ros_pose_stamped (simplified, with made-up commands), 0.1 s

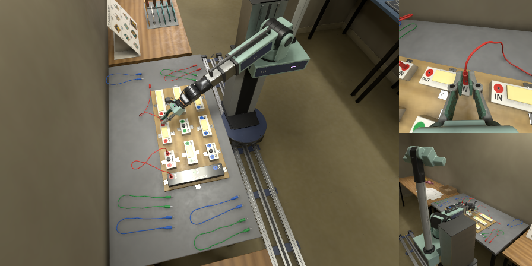R 306 -704 80, 21 -79 -57, -97 -25 0, 12. Base. Camera 1033 -663 1096, -50 12 -86, 22 98 0
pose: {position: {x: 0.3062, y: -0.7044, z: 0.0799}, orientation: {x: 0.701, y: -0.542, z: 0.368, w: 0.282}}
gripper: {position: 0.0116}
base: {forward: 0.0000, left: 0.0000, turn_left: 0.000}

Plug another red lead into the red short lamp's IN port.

pose: {position: {x: 0.3062, y: -0.7044, z: 0.0739}, orientation: {x: 0.701, y: -0.542, z: 0.368, w: 0.282}}
gripper: {position: 0.0001}
